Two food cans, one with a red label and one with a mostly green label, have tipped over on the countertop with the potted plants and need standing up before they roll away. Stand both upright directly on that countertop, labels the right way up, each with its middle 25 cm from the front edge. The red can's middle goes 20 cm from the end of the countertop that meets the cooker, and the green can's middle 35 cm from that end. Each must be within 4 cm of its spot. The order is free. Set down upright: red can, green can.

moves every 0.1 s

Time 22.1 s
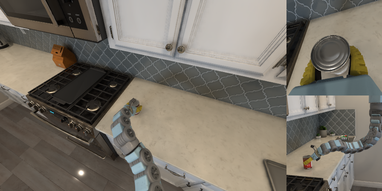C547 R484668384527557578594500467071e497647287 E492547

R500502500500500500515
hold
hold
hold
R498495495
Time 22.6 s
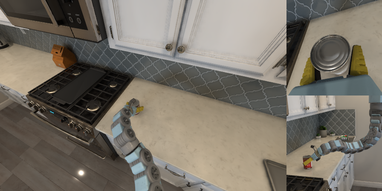C547 R484668384527557578594500467091e497648287 E492547

R495485485
R492477476
R490473471
R488470469
R488469468
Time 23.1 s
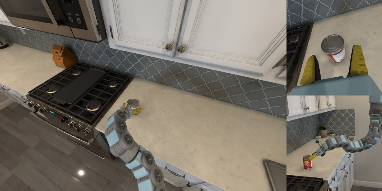C547 R480657372526556578595501468091e499644283 E492547

R492476475499501499500
R497489489
hold
hold
hold
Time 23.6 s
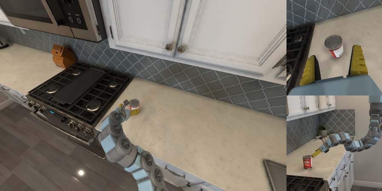C547 R477649364527557578594500467091e498641283 E492547

hold
hold
R500501499
hold
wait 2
B500500498
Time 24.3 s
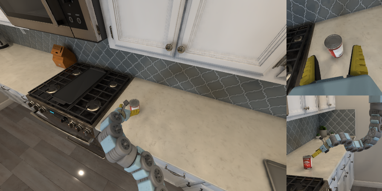C547 R477649364527557578594500467091e498641282 E492547

B500500492
B500499484
B500499476
B501500468
B502500460
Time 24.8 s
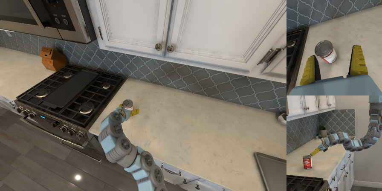C547 R477649364527557578594500467091e499641283 E492547

B502499453
B502499446
B502499440
B502499435
B502499431
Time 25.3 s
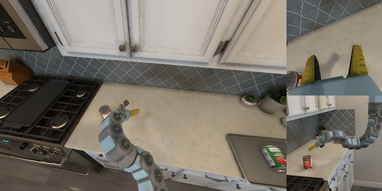C547 R477649364527557578594500467091e498641282 E492547

B503499426
B503499423
B503499421
B504500419
B504500418
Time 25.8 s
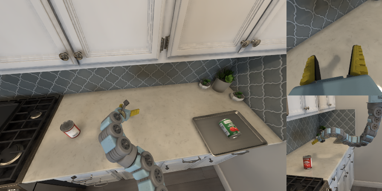C547 R477649364527557578594500467091e498641283 E492547

B503500419
B503500420
B503500422
B503501425
B503501428
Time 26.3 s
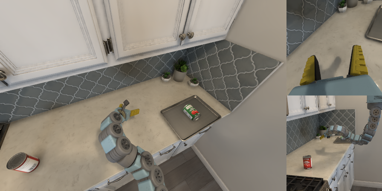C547 R477649364527557578594500467091e498641282 E492547

B503501432
B502501437
B502501444
B502501450
B502501457
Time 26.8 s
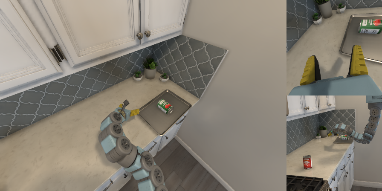C547 R477649364527557578594500467091e498641282 E492547

B501501464
B500500472
B500500480
B500500489
hold
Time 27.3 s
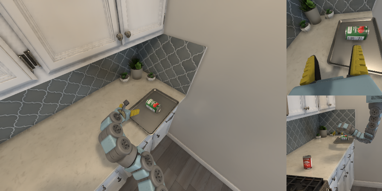C547 R477649364527557578594500467091e498641282 E492547

hold
hold
hold
hold
E504500
E523503
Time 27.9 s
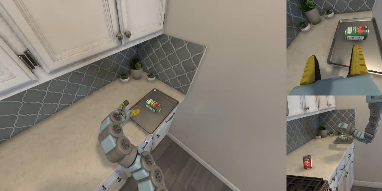C547 R477649364527557578594500467091e498641282 E492547

E554507
E587511
E609513
E613513
E598512
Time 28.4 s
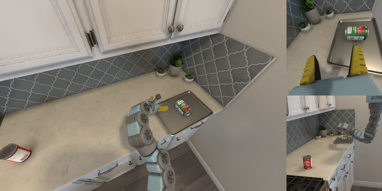C550 R534649362558557559571500430091e518640280 E517550

E567508
hold
hold
hold
hold
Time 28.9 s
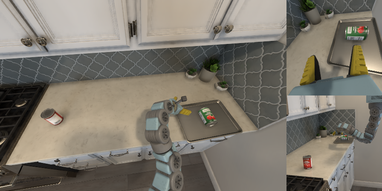C552 R562648351570557544553500415091e527640275 E530552

hold
hold
R521500506507511506500
R541500512514522511500
R545499513516526513500
R538500508515526514500
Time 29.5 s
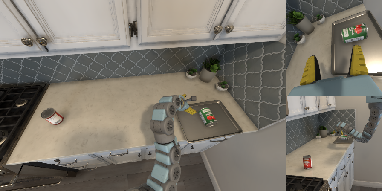C552 R574649354572559536533516407091e528638284 E530552

R533501504513526514500
R530502502511525514500
R526502499510525513500
R523503497509525513500
R521503495508524513500
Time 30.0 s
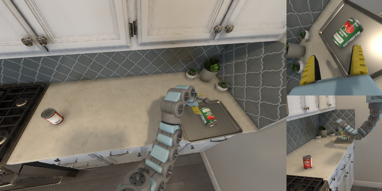C552 R592651355566574514475539411091e530629300 E530552

R519503494508524513500
R516505493507524513500
R514505491506524513500
R513505489505524512500
R511505489505525512500
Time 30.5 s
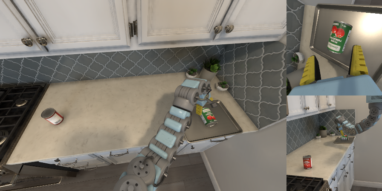C552 R601654351548587497430537439091e538615309 E530552

R509506489505525512500e516468510
R509505488504524511500e516465509
R506504489503520509500e512466507
R504503491503515506500e508473505
R501503494502510504500e505480503
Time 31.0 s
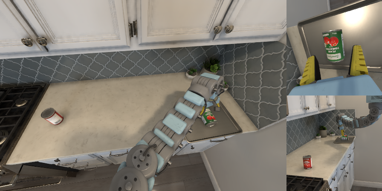C552 R605657345528595488406524475091e545598314 E530552

R502501496501506503500e505481503
hold
R500499500500501500500
hold
hold
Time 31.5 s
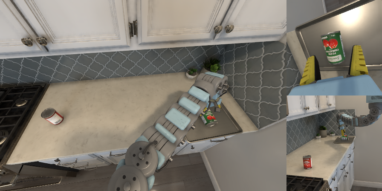C552 R605657344525596487404522481091e547593315 E530552

hold
hold
R505518499500501500500
R511535498500502500500
R511536497
R507528499
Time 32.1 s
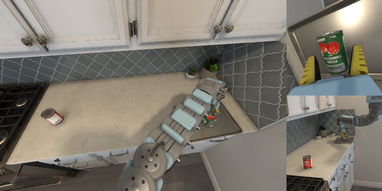C552 R609670344525596486404522482091e551596315 E530552

R504519499
R504513499501500500500
R502507500
hold
hold
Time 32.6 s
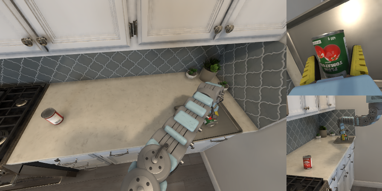C552 R610674343524596486404522483091e553600314 E530552

R500499500500500500474
hold
R500500500
hold
hold
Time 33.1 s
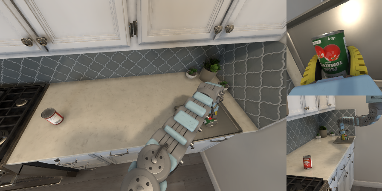C552 R610674343524596486404522483071e553599314 E530552

hold
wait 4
R501499501
hold
hold
hold
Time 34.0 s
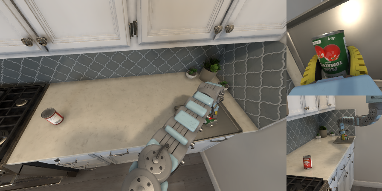C552 R610674344524596486404522483071e554599314 E530552

R499485501
R498472501501499501500
R491469504503498501500e485480501
R483474504504496502500e479482499
R477478504504495503500
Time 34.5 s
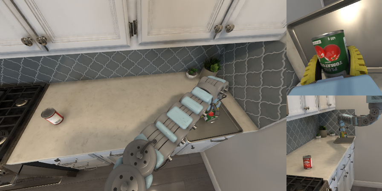C552 R606663344523597492404521480071e548592314 E530552

R474483505505494504500e478496493
R467491507506493505500e476507490
R464497506507492505500e476511486
R474497505505494503500e483511488
R486496504503497502500e493507492
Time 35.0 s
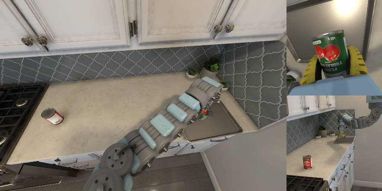C552 R590659347516599505406517471071e536594308 E530552

R491498503502498502500e497504495
R491499502502498502500e497503495
R491498502502498501500e496504495
R494496502502498501500e499504494
R497494504503499501500e507510490
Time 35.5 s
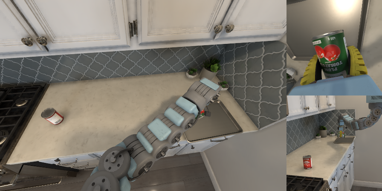C552 R585658348513599510407515468071e534597305 E530552

R497495504503499501500e514519483
R490501500501498502500e517524481
R486504500500497502500e512519484
R488502501501497502500e506509489
R489498502502497503500e506504490
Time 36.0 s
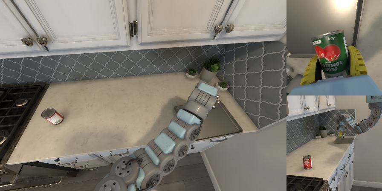C552 R580658349510599514408514464071e540606297 E530552

R482498503504496503500e511509483
R472498504505494504500e515513476
R466498504506493506500e515511475
R463497505507492507500e515510478
R458497506508491508500e515512479
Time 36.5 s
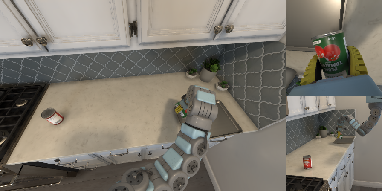C552 R563657351500597524412512454071e546612285 E530552

R454498506508491508500e513516484
R452496506509491509500
R450496506509490509500
R449497505508490509500
R447497505508490509500
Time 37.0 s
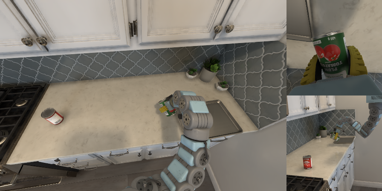C552 R535656354481591537420507441071e549620278 E530552

R447496505508491509500
R446496504508491509500e492514496
R447497503508491509500e489516497
R447498503507491509500e489516500
R447497503507492509500
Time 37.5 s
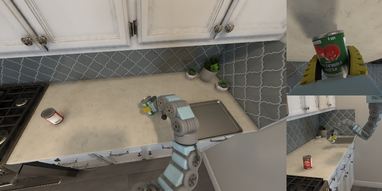C552 R506655356460581544430505429071e544628277 E530552

R446497503507492509500
R446498501507493509500
R446498501507493509500
R446498500506493509500e478517502
R447498500506494509500e475519503
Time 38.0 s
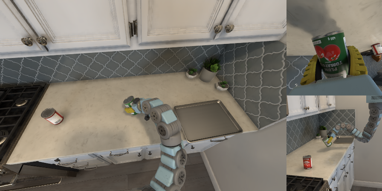C552 R476655356442567546440503420071e533638279 E530552

R447498500506495509500
R447499498505495509500
R446498499505495509500
R446498498506495509500
R446500497505496508500
